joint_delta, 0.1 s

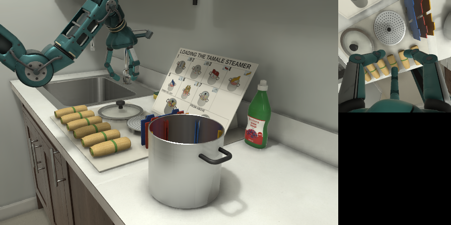R joints 60 35 102 25 -98 147, 372 -421 220, 3 -13 -99, -96 28 -7, 49, tips 0 -33 152, 28 16 153, -28 16 153. Torso joints 818. Camera -593 -561 449, 94 0 -35, 1 -100 2

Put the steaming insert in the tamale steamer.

R500503501500496502501t500500500i500501500m500501500 T486
